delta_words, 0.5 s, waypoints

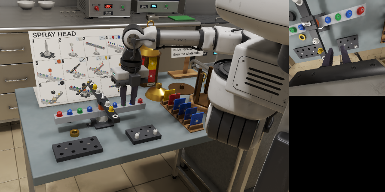R -14 460 837, -1 100 0, 89 1 45, 25. Base. Camera 590, 4 46 89, 100 -9 0

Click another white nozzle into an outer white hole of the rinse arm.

R right 41 down 72 near 41 tipaway 0 B500500500
